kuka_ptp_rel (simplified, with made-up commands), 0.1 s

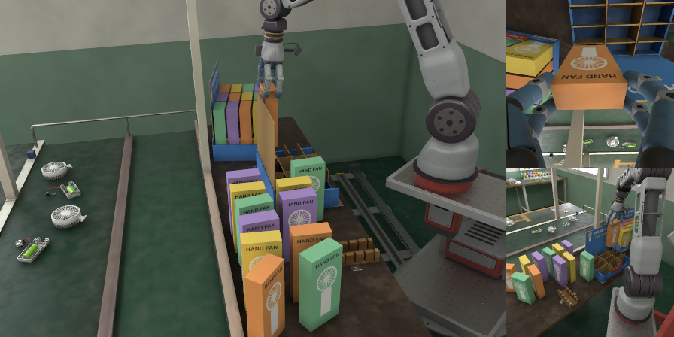R joints 75 19 98 4 58 -131, 449 -528 314, 8 -6 -99, 59 80 0, 81, tips 18 -49 147, 18 48 147, -18 48 147, -18 -49 147. Torso joints 381. Base. Camera 1545 492 834, -62 -63 -47, -70 72 -4

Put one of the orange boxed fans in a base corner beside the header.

PTP_REL {A1 -0.09, A2 0.80, A3 0.42, A4 0.06, A5 -1.23, A6 -0.02}
GRIP(66.3)
